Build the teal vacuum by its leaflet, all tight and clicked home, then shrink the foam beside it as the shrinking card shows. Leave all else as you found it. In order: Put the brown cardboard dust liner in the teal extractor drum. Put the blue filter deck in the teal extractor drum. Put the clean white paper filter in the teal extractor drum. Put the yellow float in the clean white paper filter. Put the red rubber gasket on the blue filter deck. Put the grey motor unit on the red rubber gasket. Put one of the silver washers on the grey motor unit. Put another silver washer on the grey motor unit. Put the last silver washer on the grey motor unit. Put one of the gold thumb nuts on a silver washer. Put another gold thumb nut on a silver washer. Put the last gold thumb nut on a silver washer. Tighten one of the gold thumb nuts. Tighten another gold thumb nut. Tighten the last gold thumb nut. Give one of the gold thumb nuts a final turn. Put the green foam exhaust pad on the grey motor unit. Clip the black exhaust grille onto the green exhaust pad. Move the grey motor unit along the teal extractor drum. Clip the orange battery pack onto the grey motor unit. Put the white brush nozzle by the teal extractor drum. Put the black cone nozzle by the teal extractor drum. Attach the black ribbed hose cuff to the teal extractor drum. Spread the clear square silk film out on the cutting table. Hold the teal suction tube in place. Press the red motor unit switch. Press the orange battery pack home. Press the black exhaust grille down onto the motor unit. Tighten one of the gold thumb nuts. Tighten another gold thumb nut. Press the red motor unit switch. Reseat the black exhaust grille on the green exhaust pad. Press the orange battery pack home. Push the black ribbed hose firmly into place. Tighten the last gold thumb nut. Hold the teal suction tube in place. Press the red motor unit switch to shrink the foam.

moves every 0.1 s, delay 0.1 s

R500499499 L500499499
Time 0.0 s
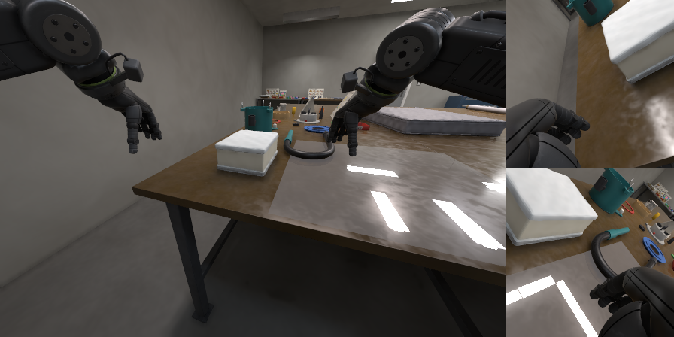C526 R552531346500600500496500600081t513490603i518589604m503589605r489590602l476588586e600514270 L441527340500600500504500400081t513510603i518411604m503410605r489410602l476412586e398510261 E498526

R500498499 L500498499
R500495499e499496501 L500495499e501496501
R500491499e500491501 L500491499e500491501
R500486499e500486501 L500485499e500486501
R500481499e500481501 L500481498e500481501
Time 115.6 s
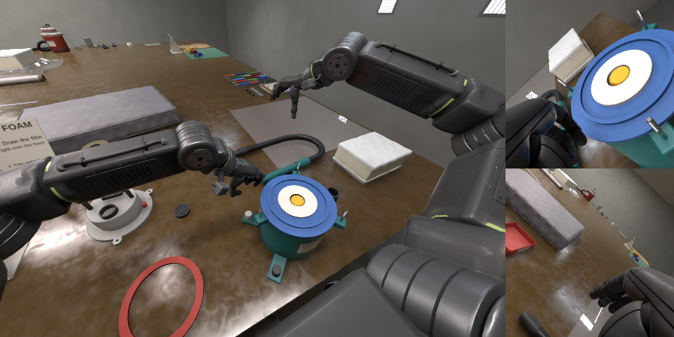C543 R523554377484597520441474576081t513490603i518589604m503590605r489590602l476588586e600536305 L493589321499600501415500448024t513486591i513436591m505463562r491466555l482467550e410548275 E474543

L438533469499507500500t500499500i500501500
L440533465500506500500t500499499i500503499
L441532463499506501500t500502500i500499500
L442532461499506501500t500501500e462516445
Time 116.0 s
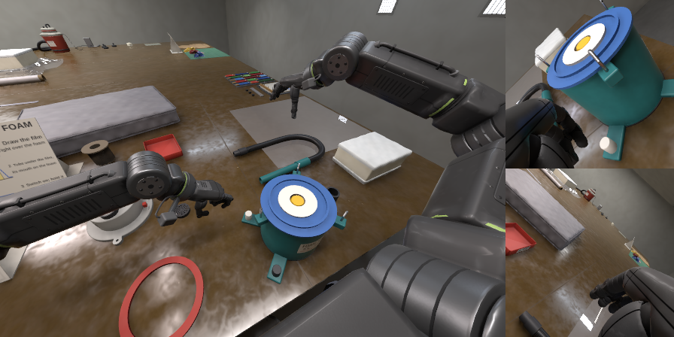C543 R523554377484597520441474576081t513490603i518589604m503590605r489590602l476588586e601536305 L472600311500600501411500455021t513484590i514439591m505463562r491466555l482467550e392556260 E474543

L443531460499507500500t501499501
L444530458499507500500t500499500
L445529456499506500500t500499500
L446528454499505500500
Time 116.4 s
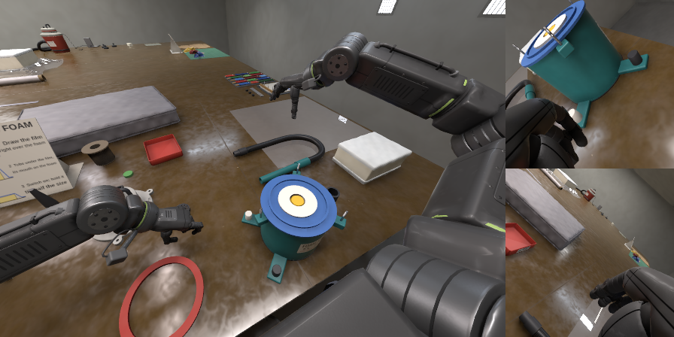C543 R523554377484597520441474576081t513490603i518589604m503590605r489590602l476588586e601536305 L453611298500600500408500462022t514484591i514437591m505463562r491466555l482467550e380562241 E474543

L446527452499505500500
L447526451499505500500
L448526450499505500500e495496437
L448525450500505501500e499492439
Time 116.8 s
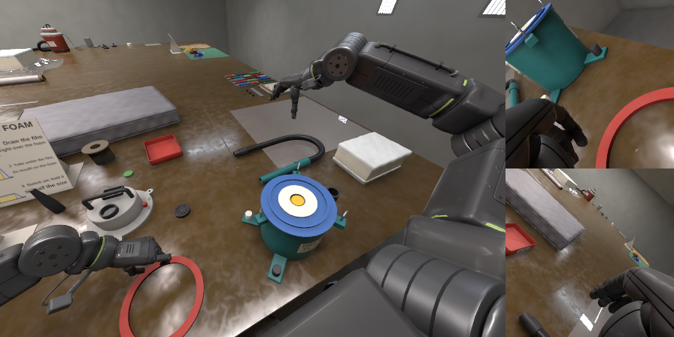C543 R523554377484597520441474576081t513490603i518589604m503590605r489590602l476588586e601536305 L434620283500600500406500467022t513484590i514437591m505463562r491466555l482467550e374565217 E474543

L449525451500505501500e502489443
L460519462499504500500
L477511477499503500500
hold
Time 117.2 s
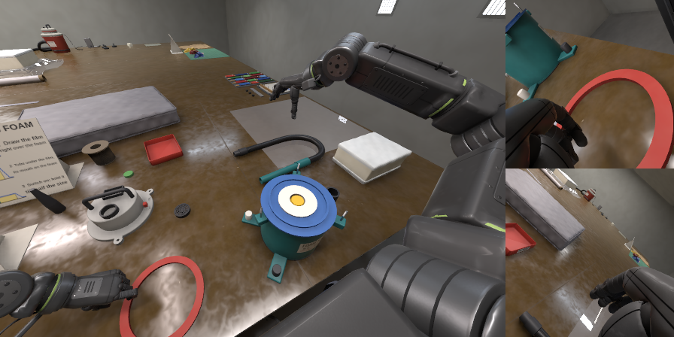C543 R523554378484597520441474576081t513490603i518589604m503590605r489590602l476588586e601536306 L419628268501600500404501472022t513484590i514437591m505463562r491466555l482467550e374562198 E474543

hold
hold
hold
E504500
E523500
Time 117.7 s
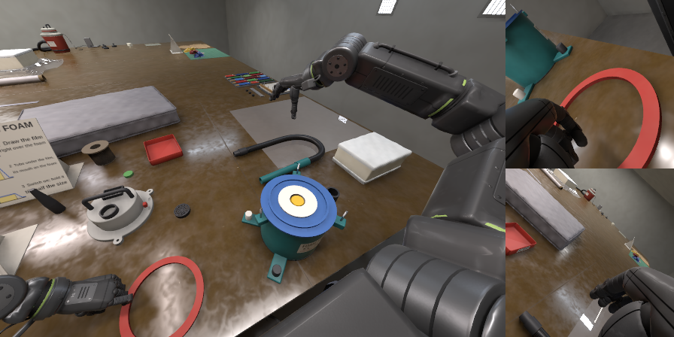C543 R523554378484597520441474576081t513490603i518589604m503590605r489590602l476588586e601536305 L418629267500600500404500473022t513484590i514437591m505463562r491466555l482467550e375562196 E474543

E554500
E588500
E613500
E624500
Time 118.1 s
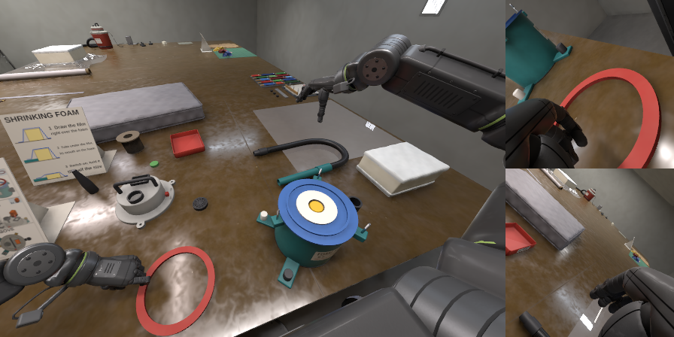C543 R550554371488597523456474586081t513490603i518589604m503590605r489590602l476588586e613536285 L426629281500600500400500491022t513484590i514437591m505463562r491466555l482467550e371562220 E485543

E617500
E594500
E560500
hold
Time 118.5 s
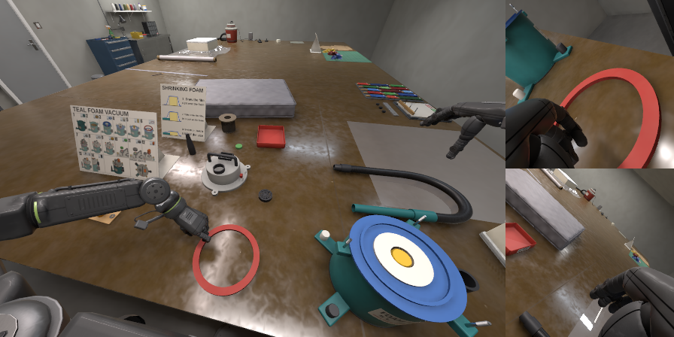C543 R612554328501597526503474597081t513490603i518589604m503590605r489590602l476588586e626536223 L461629310500600500409500541022t513484590i514437591m505463562r491466555l482467550e383562283 E514543

hold
hold
hold
hold
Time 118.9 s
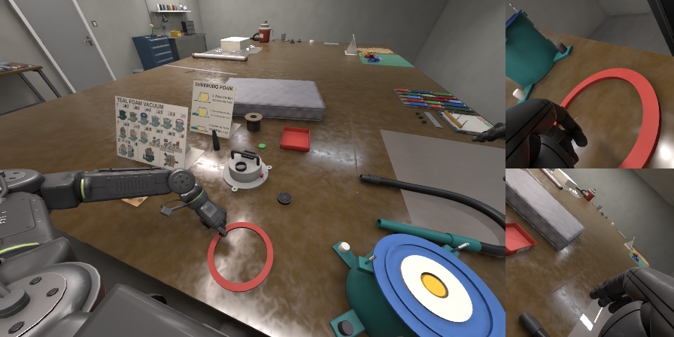C543 R622554316503597525513474596081t513490603i518589604m503590605r489590602l476588586e625536210 L470629314500600500413500550022t513484590i514437591m505463562r491466555l482467550e389562295 E520543

hold
L500513500
L501525501
L501530501
L500527500501500500500
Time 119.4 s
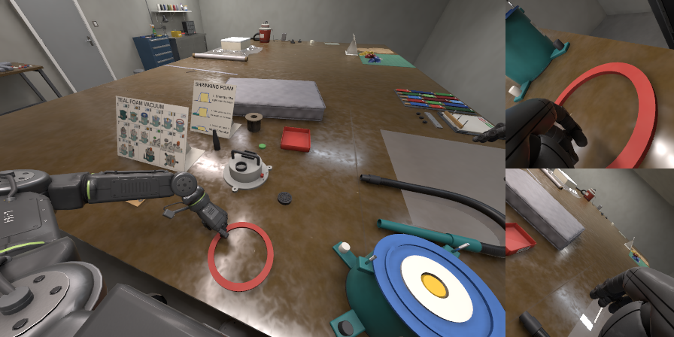C543 R622554316503597525513474596081t513490603i518589604m503590605r489590602l476588586e625536210 L470634314500600499413500550022t513484590i514437591m505463562r491466555l482467550e390563296 E520543

L500523500
L500520499
L499514499
L499507499
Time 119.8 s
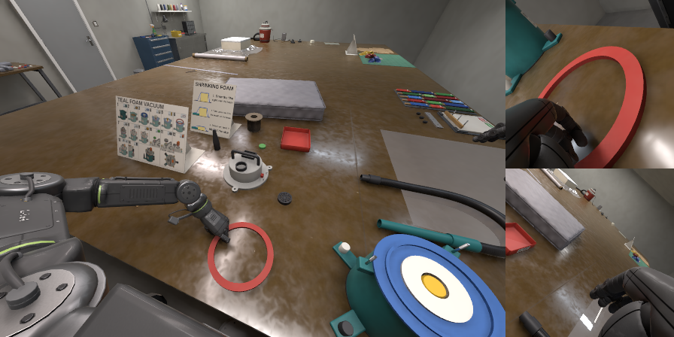C543 R622554316503597525513474596081t513490603i518589604m503590605r489590602l476588586e625536210 L470642314500600500413500550022t513484590i514437591m505463562r491466555l482467550e392566298 E520543

hold
Li500500501
hold
Li500500502
Lt501495500i500504501
hold
Li500504501
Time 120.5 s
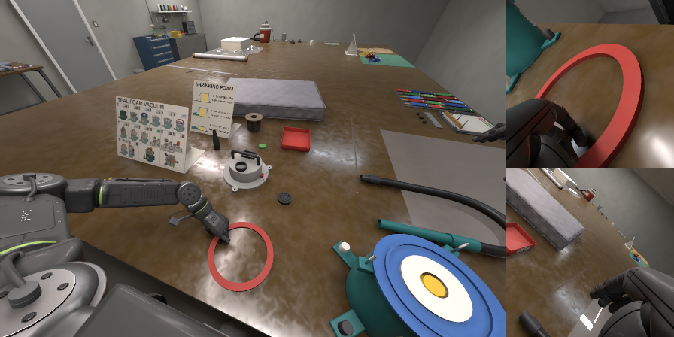C543 R622554316503597526513474596081t513490603i518589604m503590605r489590602l476588586e625536210 L470643315500600500413500550017t514481590i514439591m505463562r491466555l482467550e392567299 E520543

Li500504501
Lt500498500i500504501
Li500504501
Lt500498500i500504501
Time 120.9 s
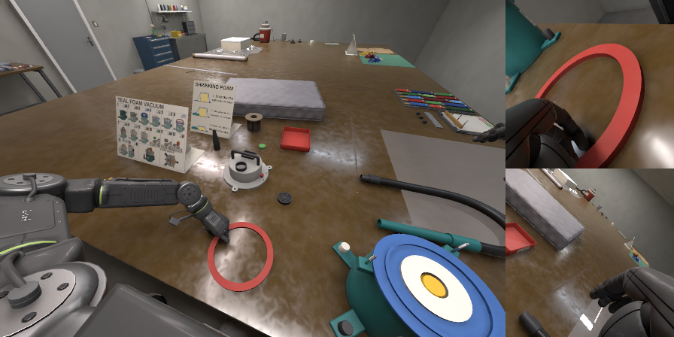C543 R622554316503597526513474596081t513490603i518589604m503590605r489590602l476588586e625536210 L470643315500600500413500550013t514479590i514443591m505463562r491466555l482467550e392567298 E520543

Lt500497500i500504501
Li500504501
Lt500497500i500504501
Lt500502500i500504501
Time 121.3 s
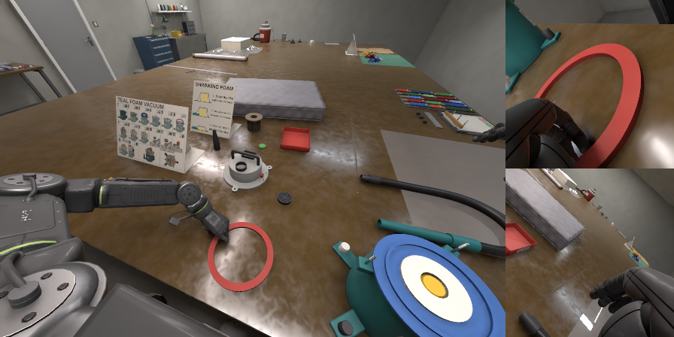C543 R622554316503597526513474596081t513490603i518589604m503590605r489590602l476588586e625536210 L470643315500600500413500550009t514476590i515447591m505463562r491466555l482467550e392567298 E520543

Lt500501500i500499500
Lt500497499i500502499m500500499l500500499
Lt501492497i501506497m500500497r500500498l500500498
Lt501490497i501508497l501500498
Lm500500497r500500498l501499498
Lt501491497i502509497m500500497r500500498l501499498
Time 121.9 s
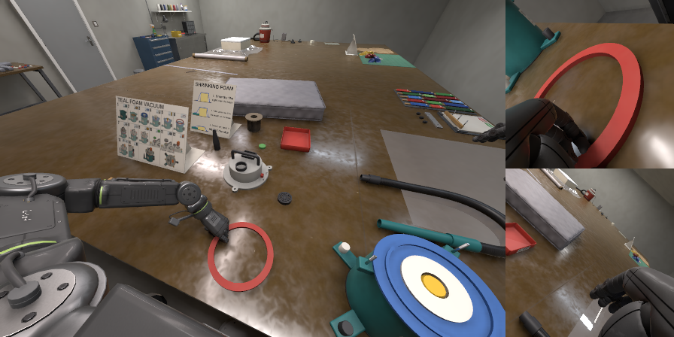C543 R622554316503597525513474596081t513490603i518589604m503590605r489590602l476588586e625536210 L470643315500600500413500550007t514475590i515448590m505463560r491466553l482467548e392567298 E520543

Lr500500498
Lm500500497r500500498l500500498
Li501509496r500500498l500500498
hold
L499499499m500500498r500500498l500500498
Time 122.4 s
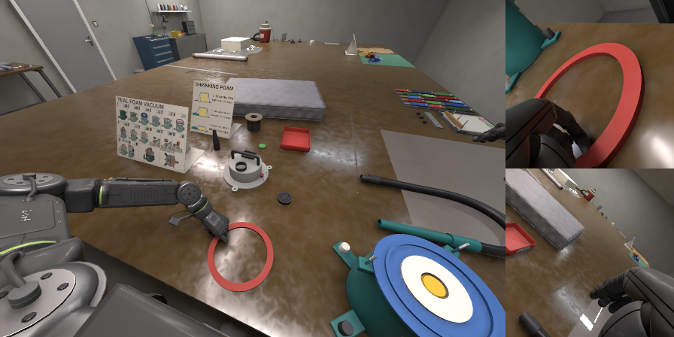C543 R622554316503597525513474596081t513490603i518589604m503590605r489590602l476588586e625536210 L470643315500600500413500550007t515475590i516448591m506463555r492466550l482466545e392567298 E520543

L499496499
L499491499
L500486499m500499498r500499498l500499499
L500481499
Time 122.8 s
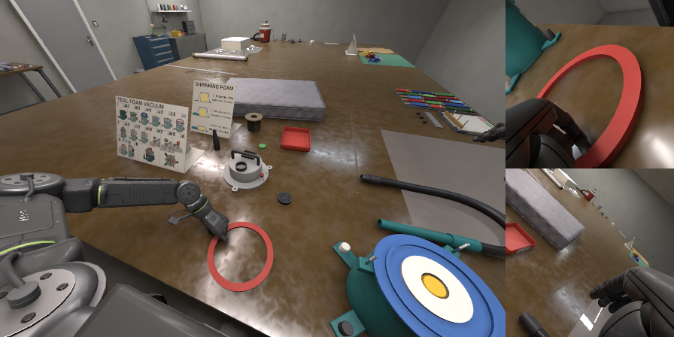C543 R622554316503597525513474596081t513490603i518589604m503590605r489590602l476588586e625536210 L470641314500600500413500550007t514475590i515449591m506463554r492466549l482466544e392566298 E520543

L500476499
L499472499
L499470499
L499475499
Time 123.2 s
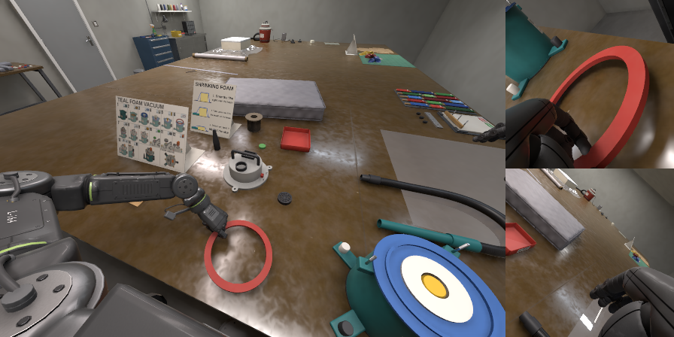C543 R622554316503597525513474596081t513490603i518589604m503590605r489590602l476588586e625536210 L470633314500600501413499550007t514475590i515448592m506462552r492465547l482465543e390564296 E520543

L500485499
hold
hold
hold
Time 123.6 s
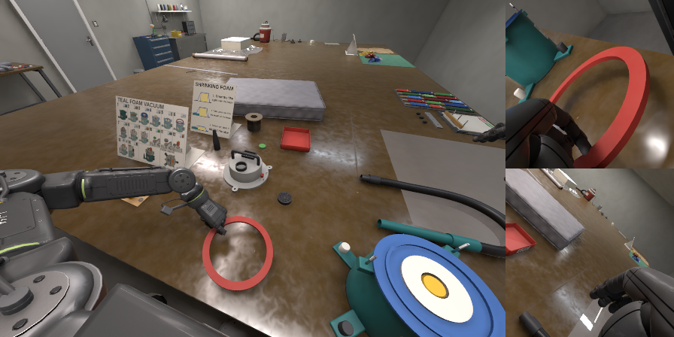C543 R622554316503597525513474596081t513490603i518589604m503590605r489590602l476588586e625536210 L470628314500600501413499550007t514475590i515448592m506462552r492465547l482465543e389562295 E520543

hold
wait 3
Li502510494r500499499
hold
hold
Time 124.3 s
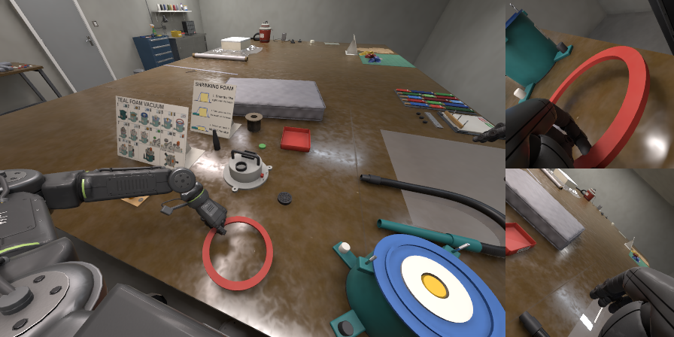C543 R622554316503597525513474596081t513490603i518589604m503590605r489590602l476588586e625536210 L470628314500600500413499550007t514475590i515448592m506462552r492465547l482465543e389562295 E520543

L517481496500497499500
L534462492500494498500
L546449489500492498500
L549445487500491498500e521491525
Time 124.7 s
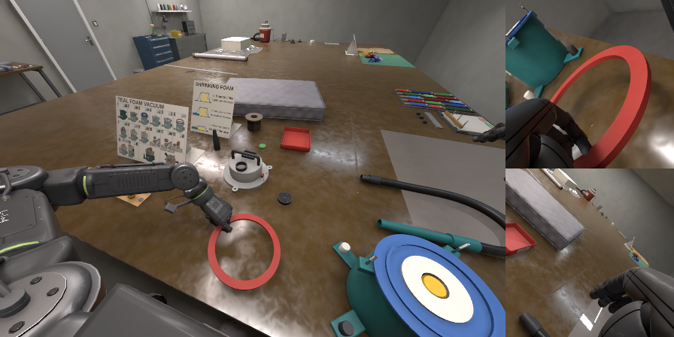C543 R622554316503597525513474596081t513490603i518589604m503590605r489590602l476588586e625536210 L477621313500600501411500546007t514475590i515448592m506462552r492464547l482465543e390562297 E520543

L550444487500491498500
L549444487500491497500
L549444487500491497500
L548444486499491497500
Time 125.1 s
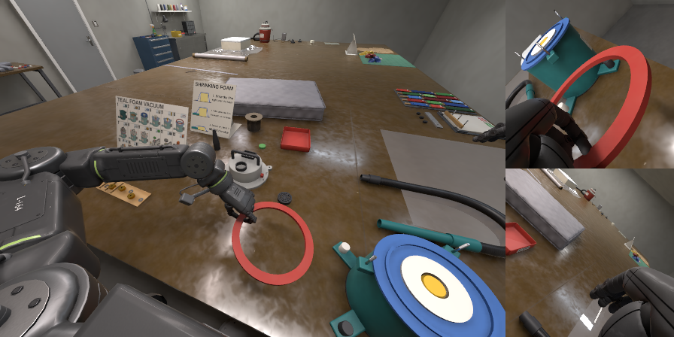C543 R622554316503597525513474596081t513490603i518589604m503590605r489590602l476588586e625536210 L496599309502600501406502535007t514475590i515448592m506462552r492464547l482465543e401557309 E520543

L549445484499491498500e543477532
Re500500501 L550448481500490498500e548472530
L555459477500489497500e555471528
L560472473500487496500e563474525
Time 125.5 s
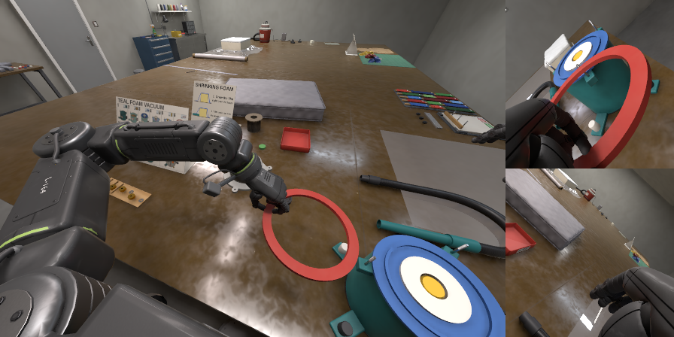C543 R622554316503597525513474596081t513490603i518589604m503590605r489590602l476588586e625536209 L511584304503600502403503526007t514475590i515448592m506462552r492464547l482465543e412551317 E520543

L563482468500485496500e570473521
L564489464500484496500e577476516
L563492460501483496500
L562492457501483495500
